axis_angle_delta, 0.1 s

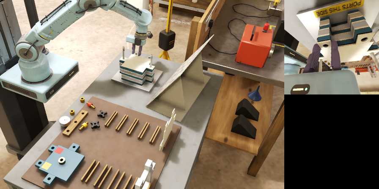R 517 323 117, 0 -20 -98, 100 -1 1, 27. Base. Camera 1027 -869 962, -28 69 -66, 91 40 4

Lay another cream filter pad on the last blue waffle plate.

position: 0.0 0.0 0.0; gripper: 4.2
base: 0.0 0.0 0.0
